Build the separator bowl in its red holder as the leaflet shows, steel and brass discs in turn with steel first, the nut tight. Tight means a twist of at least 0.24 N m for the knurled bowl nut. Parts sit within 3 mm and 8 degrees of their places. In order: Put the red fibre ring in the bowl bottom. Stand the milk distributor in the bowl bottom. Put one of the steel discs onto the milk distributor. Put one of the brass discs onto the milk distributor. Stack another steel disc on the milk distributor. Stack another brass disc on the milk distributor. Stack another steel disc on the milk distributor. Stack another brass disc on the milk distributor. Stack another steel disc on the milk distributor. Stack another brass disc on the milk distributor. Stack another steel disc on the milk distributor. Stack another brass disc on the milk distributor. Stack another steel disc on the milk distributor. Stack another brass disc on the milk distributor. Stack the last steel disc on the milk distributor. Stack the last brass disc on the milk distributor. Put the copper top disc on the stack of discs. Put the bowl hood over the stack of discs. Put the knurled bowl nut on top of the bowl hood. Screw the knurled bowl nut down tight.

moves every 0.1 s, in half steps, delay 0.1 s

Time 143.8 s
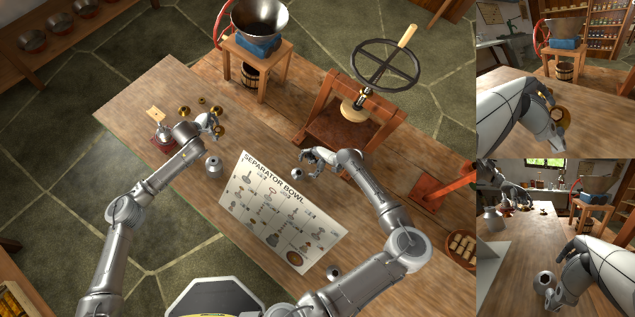C566 R569773361455587478459502591038t513513628i517588629m507547580r489543572e611698268 L476766403550587502506499400030t514483625i518419624m507453571r489455563e404738304

L410432485498498498500t503471491m500499498r500499498e427474497
L410434485500498500500t503471491m500499498
L410436487500498500500t503471491m500498499r500499499
L408440489498496500500t503471491m500499499
L405444492t503471491i502525491
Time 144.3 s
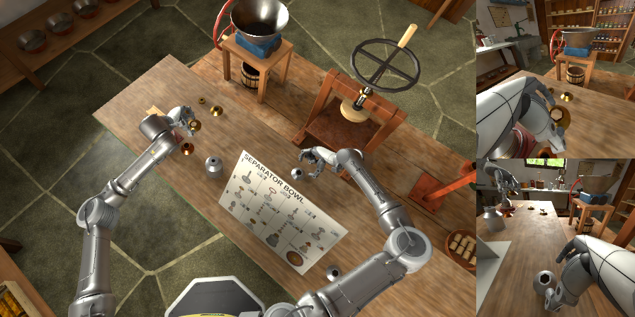C566 R569773361455587478459502591038t513513628i517588629m507547580r489543572e611698268 L452749400550587503508499400031t514483625i518419624m507451568r489454560e383733302

L401452494500498500500t504471491
L395464495500496500500t504471491
L393472497t504471491e448478481
L397482499500496500500t504472491e452480481
L403492500500496500500t504472492
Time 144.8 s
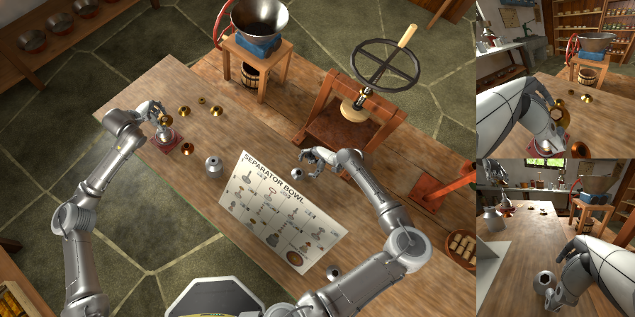C566 R569773361455587478459502591038t513513628i517588629m507547580r489543572e611698268 L425739400550587504512498401031t514482625i516418624m507451567r489454560e367728297

L426504502498496500500t504472492
L450508503498496500500t504472492
L476506500t504472492
Lt504472492
Lt504472492
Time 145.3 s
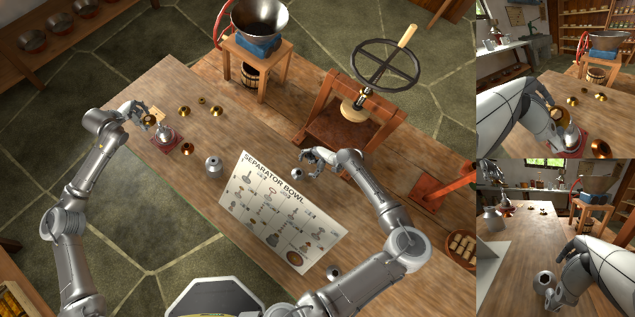C566 R569773361455587478459502591038t513513628i517588629m507547580r489543572e611698268 L411741400550587505514497401031t514482625i516418624m507451567r489454560e360727293

Lt504472491
R498500498 L502498498t504472491
R491512495 L516502500t504472491
R483526490500498500500 L532508503t504472492
R479538488 L539528504502498500500t504472492
R479540488 L534550502t504472492
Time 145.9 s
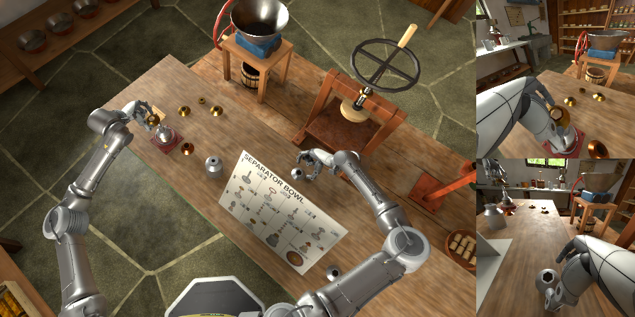C566 R567777360455587478459502591038t513513628i517588629m507547580r489543572e611699269 L416742401550587505515498401031t514482625i516418624m507451567r489454560e362727294

R479534488 L518562500t504472492
R481524488t501502498i500499498 L504564498t504472492
R487516491t502505495i500495495 L498556496t504472491
R491516495i500495495 L498548498t504472491
Rt501503497i500494497 L500538500t504472491
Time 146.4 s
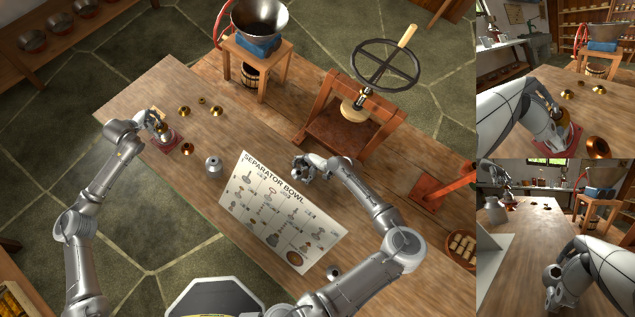C566 R563783358456587478459502591033t514517624i517585625m507547580r489543572e611702269 L419758401550587506515498401031t514482625i516418624m507451567r489454560e365736293

Rt501502499i500494499 L500532500t502479495i503520494
R500506496i500494500 L500518498500500500500t501493499i501507498
Rt500502501i499500500 L500508498t500501500i500500501
Rt500509503i500491498m500500498r500500498 Lt500501501i500499501
R500502496t501519500i502481494m500500496r500500497
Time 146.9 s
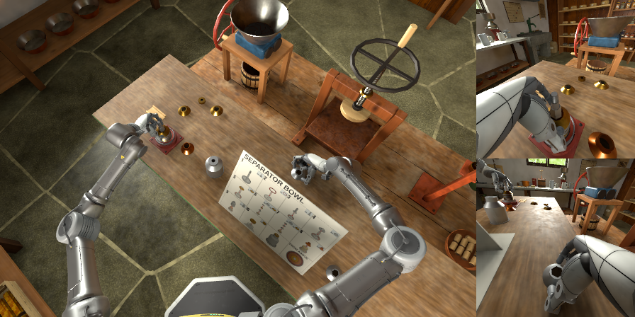C566 R563784358455587478459502591031t514517622i517582623m507547580r489543572e611703269 L419764402550587506515498401031t514482625i516418625m507451567r489454560e366740292

R498484498t501527497i504473490r500500497 Lt499503503i500496503m500501503r500501502
R492458499t502527495m500500497r500500497 L498496498t498507505i500493506m500502507r500501506
R483424506502502500500t502529491m500500497r500500497e500460496 L492478497t499505504i500493506m500502508r500502508
R473404513500508500500t503530490m500500497r500500497e496452500 L483456492t499505502m500501508r500502507
R462398520500510500500t502530490m500500497r500500497e492454505 L470440485m500500506r500501505e476466500
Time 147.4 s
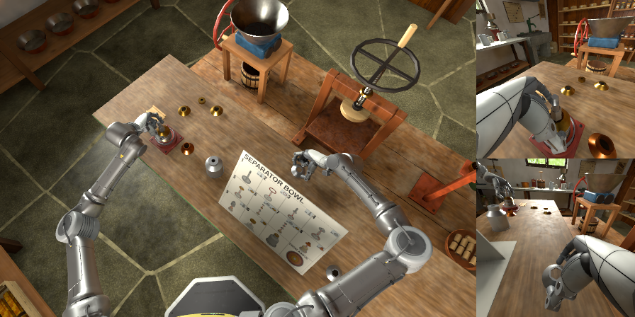C566 R561773360455587478460502592031t514517626i517581624m507547575r489543567e611698268 L419762402550587506515498401040t513488630i516410632m507454575r489456567e366739292

R452404525500512500500t502529490m500500497r500501497e487456511 L461434476500502500500t500501500
R443412530500512500500t502529490m500500497r500501497 L461442452500504500500r500500502
R433418533500514500500t502529491m500500497r500501497 L464464427500506500500
R425426536500514500500t502529491m500500497r500501498 L471486413500508500500
R422432538502514502500t502529491m500501498r500501498 L480502406500508500500
